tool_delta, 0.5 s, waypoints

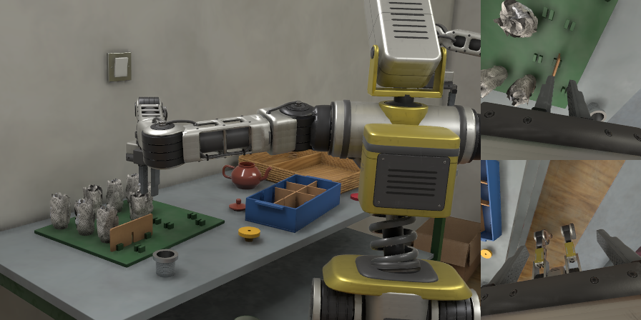R 507 280 1626, 0 100 0, 100 0 -8, 110. L -214 478 1496, 0 100 1, 88 0 -48, 22. Base. Camera 619, 1 25 97, 100 -4 0

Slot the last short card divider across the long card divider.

R500500500 L473488510500499511500 B500500500
